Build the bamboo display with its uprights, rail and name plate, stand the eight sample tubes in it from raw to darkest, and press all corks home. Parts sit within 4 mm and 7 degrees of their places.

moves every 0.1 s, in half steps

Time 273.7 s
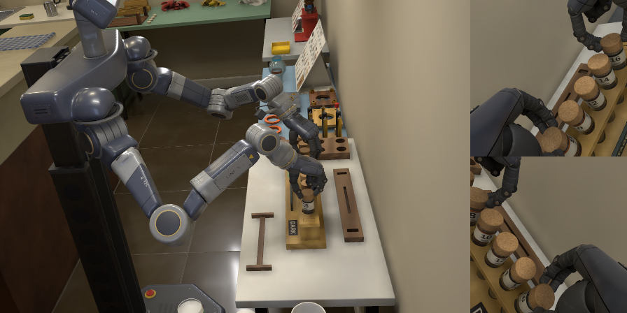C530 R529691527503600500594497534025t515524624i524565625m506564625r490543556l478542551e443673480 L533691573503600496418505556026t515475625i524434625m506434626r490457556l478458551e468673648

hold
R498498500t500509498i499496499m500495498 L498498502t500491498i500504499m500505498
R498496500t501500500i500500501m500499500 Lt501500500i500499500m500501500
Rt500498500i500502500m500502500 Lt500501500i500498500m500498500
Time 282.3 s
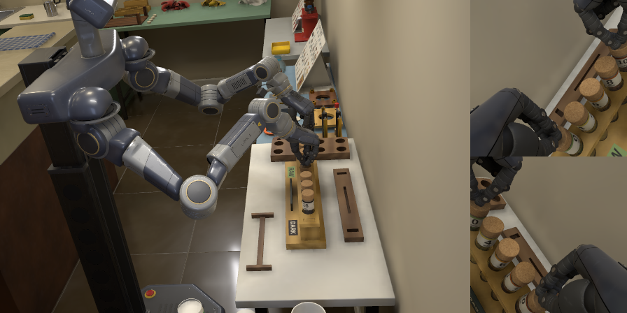C530 R531688563502600501594498535000t515543623i524549625m507549624r490543556l478542551e460666496 L534688608501600499413502549000t514457623i523452625m506451624r490457556l478458551e459675664

R502482496 L500482498
R498482498
L490488498
hold
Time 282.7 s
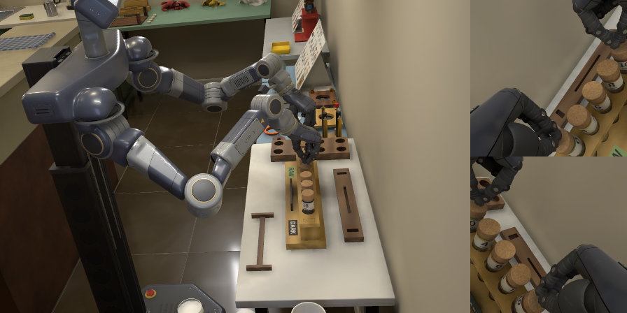C530 R532685562500600500594500535000t515543623i524549625m507549624r490543556l478542551e461665496 L535685608500600500413500549000t515457623i523451625m506451624r490457556l478458551e461673665

hold
hold
L502502498
R500502498t501511496i498494498m499495498r500501499l500501499 L502502498t502489496i499505498m500505498r500500499l500500499
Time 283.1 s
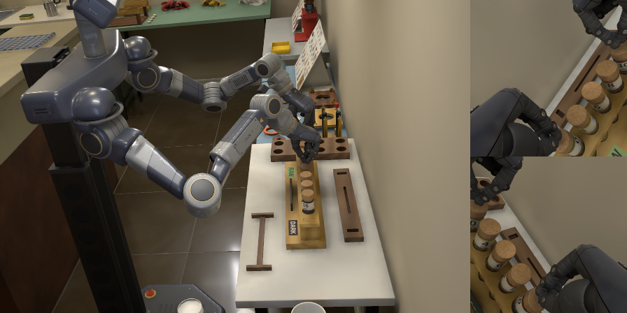C530 R532685562500600500594500535000t515543623i524549625m507549624r490543556l478542551e461665496 L535685608500600500413500549000t515457623i523451625m506451624r490457556l478458551e461673665

R500502496t500502499i500499500m499499500r500501498 Lt501498499i500501500m500501500r500499498l500499498
Rt500501499m499500500r500500501l501500501 Lt501499499i500500499m499500500r500500501l501500501
Rt501501499i500499499r500499503l501499503 L498500500m499500500r500501503l501501503
Rr500498504l501498504 Lt501498499r500502504l501502504
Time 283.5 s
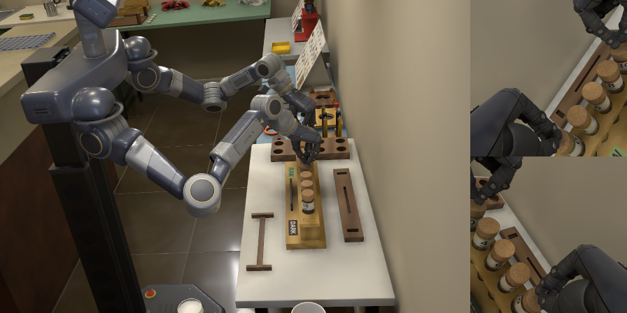C530 R532686562500600500594500535000t515542624i524550626m506550625r490543556l478542551e461665496 L535686608500600500413500549000t515459623i523452625m505450625r490457556l478458551e461673665

R498498500r500499502l500500501 L498498500i501498500r500501502l500500501
R490480492t500492502i502508503m501509503r500500502l500500502 L490480504t501507502i503489503m501491503r500500502l500500502
R480458480t500469504i503530504m501533505r500500502l500500503 L478458510t500530504i505469505m502467505r500501505l500500503
R465460455t500452501i503548501m501552501r500498507l501498505e485490464 L456458525t501546501i502450501m501448501r500500504l501502505
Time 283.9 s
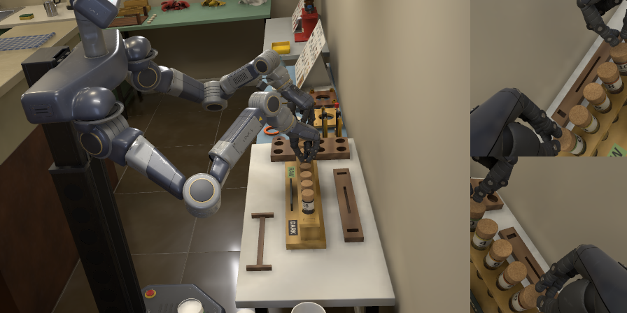C530 R530681560500600500594500535012t515533626i526560628m506560628r490542560l478541554e461664494 L533681609500600500413500549011t515467626i526443627m506440628r490458560l478459554e461671666

R447476435t500455497i499544497m500541498r500498506l501498504 L433472539t500546497i499453498m500458499r500500504l501502504
R439488423i497529495m500527495l501499503 L421482545i497469495m499472495r500500502l501501503
R439492423i496512497r500500502 L419486547t500513497i498484496r500500502l500500502
R439492423l500500501 L423488547t500503499i499493498m500495498r500501501e453518531
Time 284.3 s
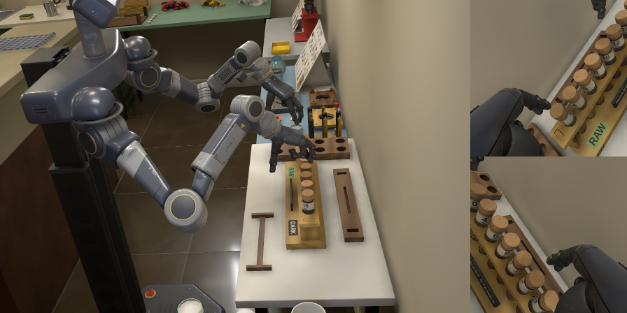C530 R518678544501600500594499535096t515489623i525605625m507605626r490540566l479539559e451667483 L518676618501600500413501549096t515512623i525397625m506395626r490459564l479461559e452676672

R439492423 L429490545r500501501l500500501
R439492421e437514457 L441492535r500501501
R439492421 L458494523
R443492425 L476496514
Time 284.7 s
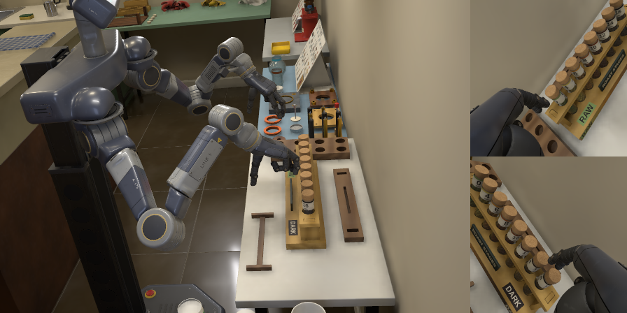C530 R505676527501600500594499535096t515488623i523606624m507606625r490540566l478539559e436672473 L505675626501600500413501549096t515512623i524394624m506393625r490460566l478461560e444679676

R447494429
R457496443
R467496461
R480496480
